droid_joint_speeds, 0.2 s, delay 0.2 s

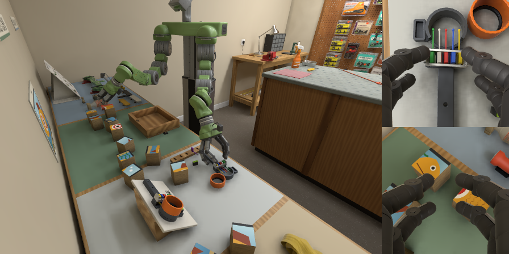R joints -25 40 30 49 78 139 -76, 674 -120 1024, 32 -64 -70, -89 -45 0, 22, tips 18 -19 147, 18 19 147, -18 20 146, -18 -20 146. L joints 32 33 42 29 133 90 -80, 615 637 923, 21 53 -82, 93 -36 0, 33, tips 19 24 146, 18 -25 146, -18 -44 147, -18 45 147. Torso joints 656. Base. Camera 1169 928 1430, -68 -54 -50, -62 79 0

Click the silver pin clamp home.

[-0.01, 0.04, -0.04, -0.03, 0.02, -0.02, 0.03, 0.82, 0.000, 0.000, 0.000, 0.000, 0.000, 0.000, 0.000, 0.000, 0.000, 0.000, 0.000, 0.000, 0.00, 0.04, -0.14, -0.03, 0.05, -0.14, 0.10, 0.74, -0.005, 0.005, 0.005, 0.000, 0.000, 0.000, 0.000, 0.000, 0.000, 0.000, 0.000, 0.000, -0.001, 0.000, 0.000, 0.00]
